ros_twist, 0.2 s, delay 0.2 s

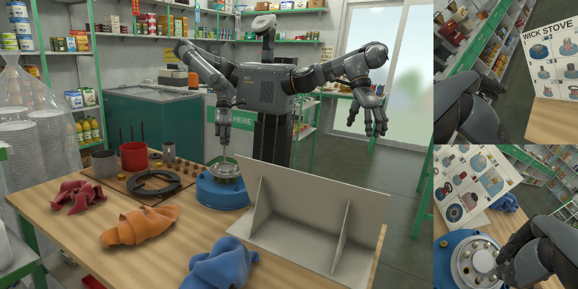R 519 62 219, 5 2 -100, 88 48 5, 0, tips 17 37 123, 24 52 124, 6 54 124, -13 42 57. L 399 522 332, 0 0 -100, -70 -71 0, 96, tips 17 13 122, 29 -106 123, 6 -107 125, -18 -107 121. Camera 1417 636 579, -78 -53 -33, -57 82 2

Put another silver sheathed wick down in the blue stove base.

right_twist: {linear: {x: 0.011, y: -0.001, z: -0.023}, angular: {x: 0.00, y: 0.00, z: 0.00}}
right_gripper: {position: 0.000}
right_thumb: {thumb_x: 0.000, thumb_y: 0.000, thumb_z: 0.000}
right_index: {index_x: 0.000, index_y: 0.000, index_z: 0.000}
right_middle: {middle_x: 0.000, middle_y: 0.000, middle_z: 0.000}
right_ring: {ring_x: 0.000, ring_y: 0.000, ring_z: 0.000}
left_twist: {linear: {x: 0.000, y: 0.000, z: 0.000}, angular: {x: 0.00, y: 0.00, z: 0.00}}
left_gripper: {position: 0.096}
left_thumb: {thumb_x: 0.000, thumb_y: 0.000, thumb_z: 0.000}
left_index: {index_x: 0.000, index_y: 0.000, index_z: 0.000}
left_middle: {middle_x: 0.000, middle_y: 0.000, middle_z: 0.000}
left_ring: {ring_x: 0.000, ring_y: 0.000, ring_z: 0.000}
